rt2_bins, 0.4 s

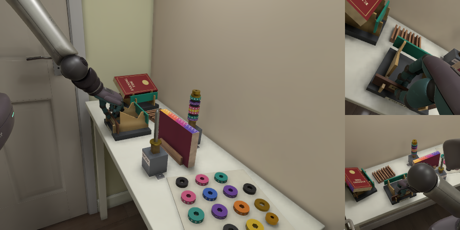R 434 214 57, 0 18 -98, 100 9 2, 3, tips 15 37 124, 23 56 125, 8 56 125, -10 43 56, -22 42 51. Camera 325 -567 414, 39 83 -40, 92 -39 8

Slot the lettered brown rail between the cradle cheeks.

0 128 128 128 128 128 128 223 128 125 129 128 132 128 128 132 128 128 127 130 128 127 129
